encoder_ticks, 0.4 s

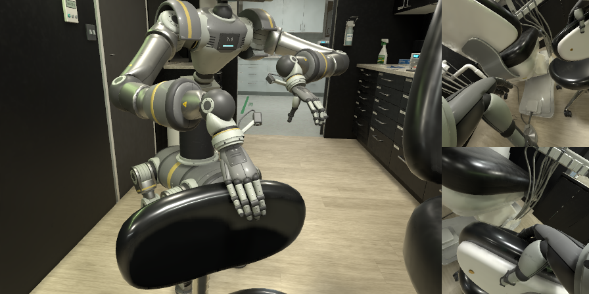R joints 69 47 -40 81 44 -62 51, 761 -337 772, 2 26 -97, 91 -41 -9, 68, tips 8 2 105, 19 81 106, 5 84 105, -9 87 102, -23 91 84. L joints 96 40 -89 132 24 -84 90, 578 39 847, 11 -12 -99, -99 9 -12, 81, tips 13 18 99, 18 -97 99, 3 -97 101, -10 -98 97, -24 -95 80. Torso joints 145. Camera 1166 -722 1062, -76 57 -30, 60 80 0
2834,2585,1591,2968,2543,1346,2633,68,8,2,105,19,81,106,5,84,105,-9,87,102,-23,91,84,3136,2508,1040,3550,2326,1096,3068,81,13,18,99,18,-97,99,3,-97,101,-10,-98,97,-24,-95,80,145

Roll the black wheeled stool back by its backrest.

2879,2555,1591,2860,2554,1366,2572,53,20,50,95,17,57,106,3,72,105,-11,78,104,-24,85,87,3137,2507,1040,3550,2326,1095,3069,81,14,19,99,18,-98,99,3,-98,101,-10,-98,97,-24,-95,81,145
